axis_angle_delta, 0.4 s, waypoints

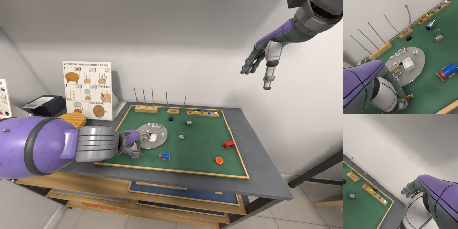R 521 -247 299, 0 0 -100, 100 0 0, 96, tips 15 -12 123, 21 106 124, 4 106 125, -13 107 122. L 444 138 25, 0 0 -100, -100 10 0, 0, tips 15 -37 124, 17 -54 126, 7 -43 74, -10 -41 66. Base. Head 0 39. Camera 186 0 426, 78 0 -63, 0 -100 0

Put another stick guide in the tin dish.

left position: 0.0 0.0 1.3; rotation: 0.39 0.85 -0.34 0.1; thumb: 0.1 -0.8 -0.3; index: 0.1 0.9 -0.3; middle: 0.0 0.0 -0.2; ring: 0.0 0.0 -0.2
base: 0.0 0.0 0.0
head: 0.1 0.0
